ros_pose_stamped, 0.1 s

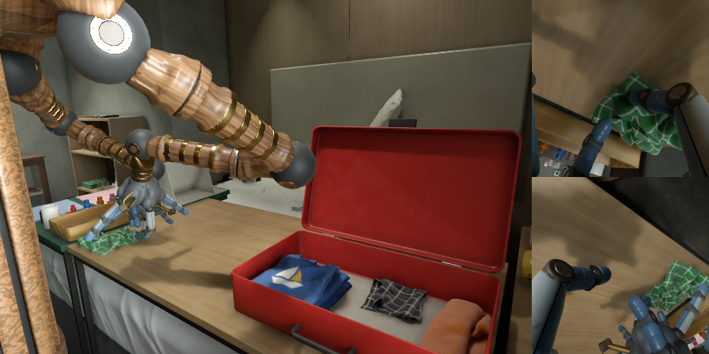R 316 157 127, 6 33 -94, 17 93 34, 40, tips 0 -30 179, 146 0 157, 0 30 179, -146 0 158. L 419 391 38, -4 51 -86, -20 -85 -49, 40, tips 0 30 179, 140 0 163, 0 -30 178, -146 0 157. Base. Camera -184 -768 502, 75 63 -23, 64 -77 -4
right_pose: {position: {x: 0.3162, y: 0.1569, z: 0.1270}, orientation: {x: 0.090, y: 0.981, z: 0.170, w: 0.017}}
right_gripper: {position: 0.0401}
right_thumb: {thumb_x: 0.0000, thumb_y: -0.0299, thumb_z: 0.1790}
right_index: {index_x: 0.1462, index_y: -0.0001, index_z: 0.1571}
right_middle: {middle_x: -0.0002, middle_y: 0.0297, middle_z: 0.1788}
right_ring: {ring_x: -0.1461, ring_y: 0.0000, ring_z: 0.1575}
left_pose: {position: {x: 0.4188, y: 0.3911, z: 0.0376}, orientation: {x: -0.960, y: 0.089, z: 0.047, w: 0.261}}
left_gripper: {position: 0.0396}
left_thumb: {thumb_x: 0.0000, thumb_y: 0.0297, thumb_z: 0.1791}
left_index: {index_x: 0.1400, index_y: -0.0001, index_z: 0.1628}
left_middle: {middle_x: 0.0000, middle_y: -0.0295, middle_z: 0.1784}
left_ring: {ring_x: -0.1461, ring_y: 0.0000, ring_z: 0.1573}
base: {forward: 0.0000, left: 0.0000, turn_left: 0.000}

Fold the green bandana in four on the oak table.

right_pose: {position: {x: 0.3165, y: 0.1571, z: 0.1264}, orientation: {x: 0.090, y: 0.981, z: 0.170, w: 0.017}}
right_gripper: {position: 0.0397}
right_thumb: {thumb_x: 0.0000, thumb_y: -0.0293, thumb_z: 0.1789}
right_index: {index_x: 0.1461, index_y: -0.0001, index_z: 0.1572}
right_middle: {middle_x: -0.0002, middle_y: 0.0299, middle_z: 0.1788}
right_ring: {ring_x: -0.1458, ring_y: 0.0000, ring_z: 0.1575}
left_pose: {position: {x: 0.4188, y: 0.3913, z: 0.0376}, orientation: {x: -0.960, y: 0.089, z: 0.047, w: 0.261}}
left_gripper: {position: 0.0401}
left_thumb: {thumb_x: 0.0000, thumb_y: 0.0293, thumb_z: 0.1789}
left_index: {index_x: 0.1456, index_y: -0.0001, index_z: 0.1572}
left_middle: {middle_x: 0.0000, middle_y: -0.0299, middle_z: 0.1786}
left_ring: {ring_x: -0.1459, ring_y: 0.0000, ring_z: 0.1579}
